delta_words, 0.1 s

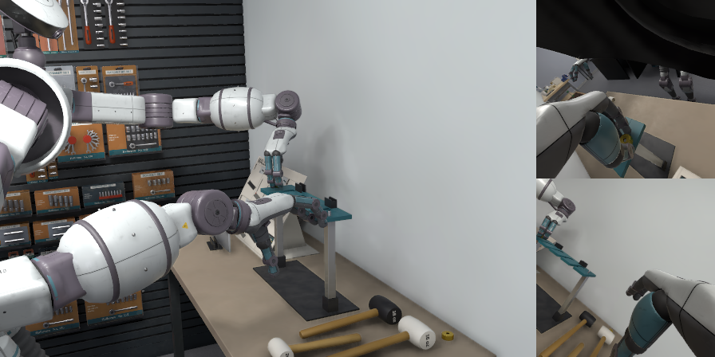R 41 391 1124, 46 82 34, 66 -57 49, 119, tips 21 -14 152, 30 130 154, 6 130 155. L 12 401 1759, 2 100 -1, 27 0 96, 18, tips 22 -39 153, 30 -77 154, 5 -77 154. Base. Camera 693, -1 22 98, 100 4 0

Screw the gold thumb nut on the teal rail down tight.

R left 1 tipaway 0i500500500m500500500 L right 1 up 1 tipaway 1 cw 15 tipleft 1 open 1t501500500i500499500m500499500 B500500500
